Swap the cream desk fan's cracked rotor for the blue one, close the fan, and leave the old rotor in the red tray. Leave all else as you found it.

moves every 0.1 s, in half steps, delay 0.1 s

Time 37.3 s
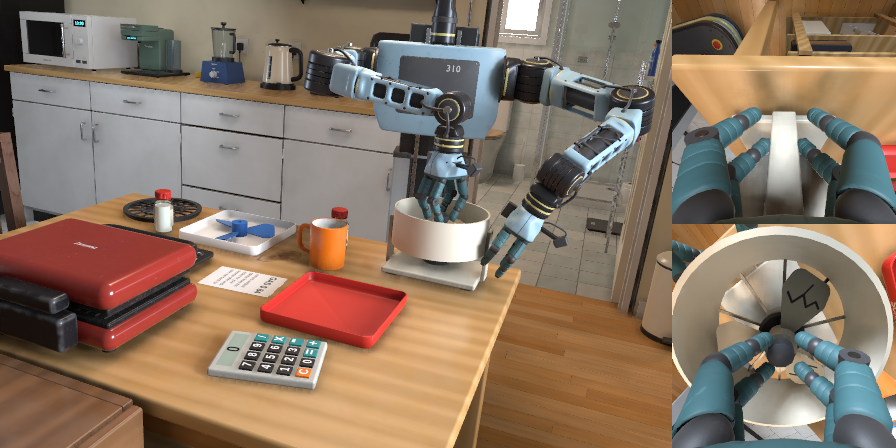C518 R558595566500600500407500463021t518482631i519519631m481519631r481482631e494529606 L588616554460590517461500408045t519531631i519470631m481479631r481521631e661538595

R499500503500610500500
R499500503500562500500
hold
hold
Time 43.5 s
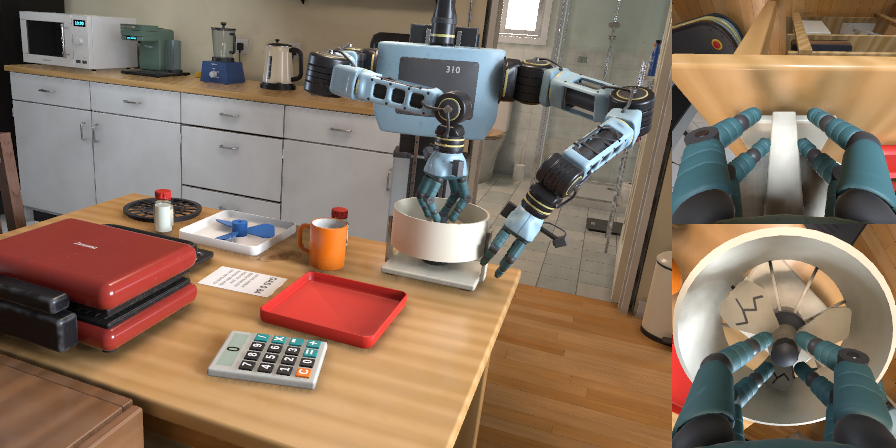C518 R559595566500600500599500514021t519481631i519519631m481519631r481481631e494530606 L587616554460590517461500408045t519531631i519470631m481479631r481521631e661538595

R499500503499660498500
R499500503499660498500
R499500503500660500500e502498499
R499500503500660500500
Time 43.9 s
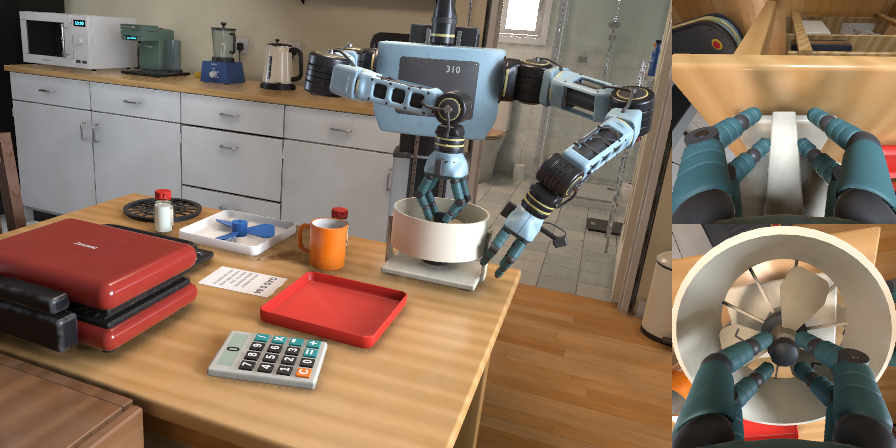C518 R559595566500600499573500432021t519481631i519519631m481519631r481481631e494530606 L587616554460590517461500408045t519531631i519470631m481479631r481521631e661538595

R498500501500660500500
R498498501499660498500e500496500 Le497502499
R498498501499660498500
R499498503499660498500
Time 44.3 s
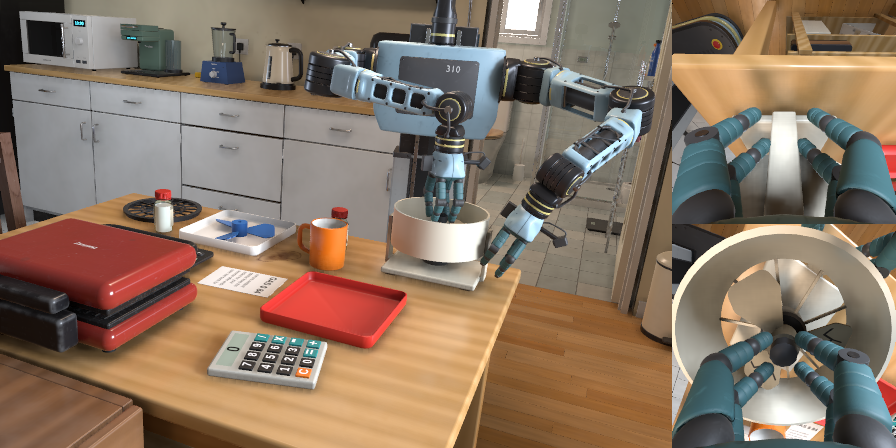C518 R558595566500600500492500400021t519481631i519519631m481519631r481481631e494529606 L587616554460590517461500408045t519531631i519470631m481479631r481521631e661538595

R499500503500660500500e502496499
R499500503500660500500
R501500502500660500500
R501500502500660500500e502496499 Le497504497
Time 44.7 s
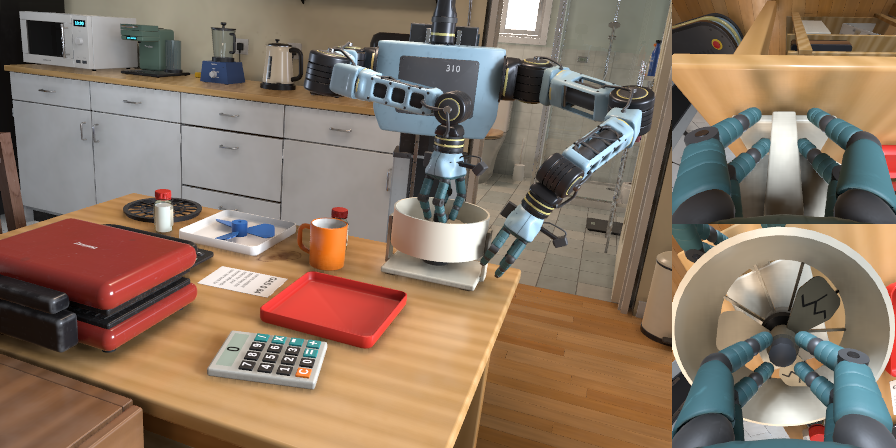C518 R558595566500600500417500444021t519481631i519519631m481519631r481481631e494529606 L587615554460590517461500408045t519531631i519470631m481479631r481521631e661538595

R499498503500634500500
R499498503500586500500
hold
hold
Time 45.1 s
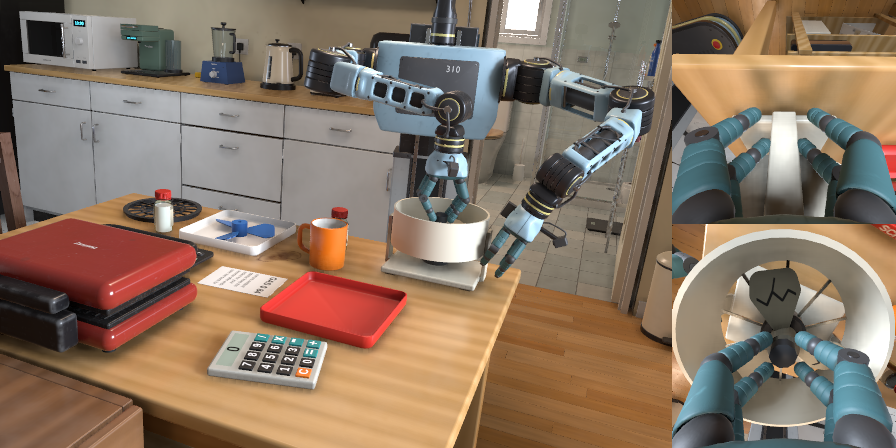C518 R558595566500600500400500509021t519481631i519519631m481519631r481481631e494528606 L587616554460590517461500408045t519531631i519470631m481479631r481521631e661538595

hold
hold
R498500501t500506500i500494500m500495500r500505500
R498500501500498500500
